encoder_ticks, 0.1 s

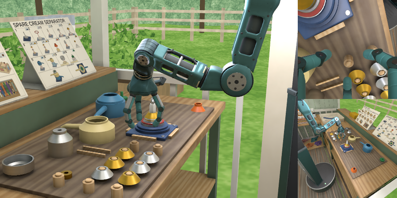R joints 20 5 107 -36 -92 -123, 391 -179 105, 0 0 -100, -9 100 0, 69, tips 0 -43 153, 37 21 153, -37 22 152. Torso joints 811. Base. Camera 546 991 491, -14 -96 -26, -99 15 0
2271,2110,3262,1643,1000,652,69,0,-43,153,37,21,153,-37,22,152,811,0,0,2048

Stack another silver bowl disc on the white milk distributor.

2168,2101,3248,1599,930,781,70,0,-43,153,38,21,153,-37,22,152,811,0,0,2048
